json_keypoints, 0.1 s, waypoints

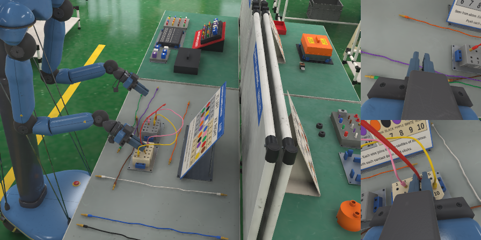R 549 -195 84, 87 -15 -46, -17 -99 0, 9. L 480 249 99, 82 0 -58, 0 -100 0, 12. Base. Camera 806 -1577 1189, -6 83 -56, 99 11 6
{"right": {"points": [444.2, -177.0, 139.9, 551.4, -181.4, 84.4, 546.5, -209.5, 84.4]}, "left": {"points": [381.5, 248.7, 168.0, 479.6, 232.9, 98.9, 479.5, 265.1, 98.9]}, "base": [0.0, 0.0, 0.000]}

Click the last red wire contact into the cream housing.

{"right": {"points": [447.0, -176.5, 135.4, 552.7, -185.1, 78.4, 549.2, -205.2, 78.4]}, "left": {"points": [382.7, 248.0, 168.0, 481.0, 232.4, 99.1, 480.9, 264.7, 99.2]}, "base": [0.1, -0.4, -0.001]}
